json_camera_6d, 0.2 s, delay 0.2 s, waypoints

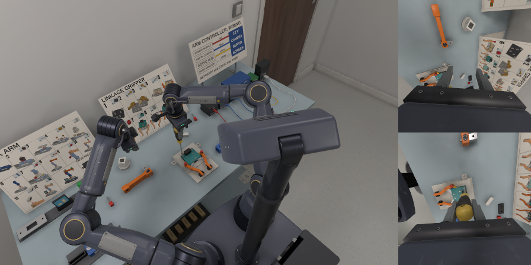R -93 4 1061, 3 66 75, -56 -61 56, 33. L -274 39 975, 4 25 97, -50 -83 24, 55. Base. Camera 1007, -6 -64 -76
{"right": {"position": [-0.093, 0.004, 1.061], "rotation": [-0.827, 0.440, -0.350, -0.561, -0.612, 0.557], "gripper": 0.033}, "left": {"position": [-0.274, 0.039, 0.975], "rotation": [-0.864, 0.493, -0.097, -0.502, -0.833, 0.235], "gripper": 0.055}, "base": [0.000, 0.000, 0.000]}

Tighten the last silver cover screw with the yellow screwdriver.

{"right": {"position": [-0.093, 0.004, 1.061], "rotation": [-0.024, 0.742, -0.670, -0.998, 0.021, 0.058], "gripper": 0.000}, "left": {"position": [-0.274, 0.040, 0.975], "rotation": [-0.864, 0.493, -0.107, -0.503, -0.832, 0.231], "gripper": 0.055}, "base": [0.000, 0.000, 0.000]}
